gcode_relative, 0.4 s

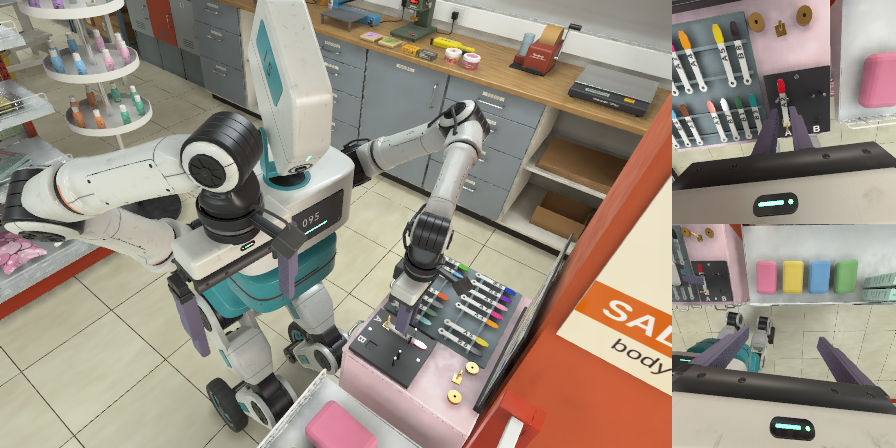R 336 -285 307, 0 0 -100, 0 -100 0, 128. L 408 41 52, 0 0 -100, 16 -99 0, 20. Base. Camera 645 -452 785, -51 54 -67, 69 72 6

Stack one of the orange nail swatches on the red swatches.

T2 G91 G1 X-17.4 Y58.4 Z10.0
